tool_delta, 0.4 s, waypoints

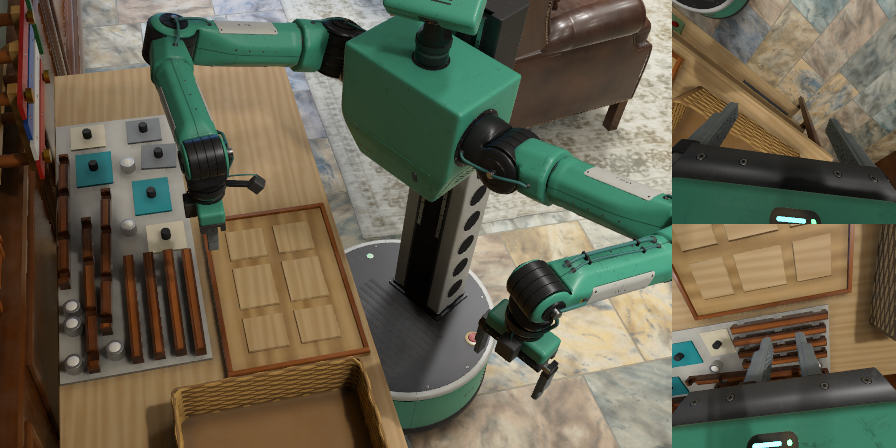R -183 1173 1030, 0 100 0, 24 0 -97, 29. L 341 1135 729, 0 100 0, 70 0 -72, 110. Base. Camera 2195, 4 74 67, 100 -5 0

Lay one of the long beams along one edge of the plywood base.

R436442562500500553500 L500500500500500500500 B500500500
